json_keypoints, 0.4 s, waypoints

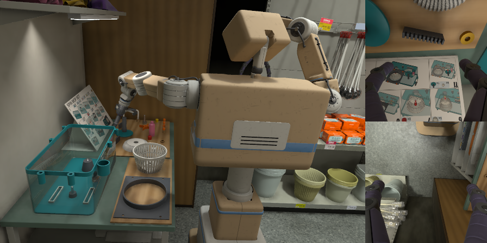R 390 -119 475, 0 0 -100, 0 100 0, 126, tips 0 -74 146, 0 74 147. L 486 597 113, 0 34 -94, -100 1 0, 104, tips 0 61 146, 0 -60 147. Base. Camera -893 325 711, 93 -7 -37, -5 -100 7
{"right": {"points": [390.2, -118.6, 594.5, 389.9, -192.1, 474.8, 389.9, -46.0, 474.3], "thumb": [0.0, -74.4, 146.1], "index": [0.0, 73.6, 146.7]}, "left": {"points": [485.6, 555.6, 225.3, 423.4, 597.1, 112.7, 547.9, 596.0, 112.4], "thumb": [0.0, 61.0, 146.4], "index": [0.0, -60.1, 146.5]}, "base": [0.0, 0.0, 0.000]}

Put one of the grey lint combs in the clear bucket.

{"right": {"points": [390.1, -118.8, 594.6, 389.8, -192.1, 474.7, 389.8, -46.0, 474.4]}, "left": {"points": [476.6, 549.7, 162.8, 427.8, 607.7, 50.8, 548.1, 574.8, 50.8], "index": [0.0, -60.9, 146.9]}, "base": [-0.2, 0.2, 0.000]}
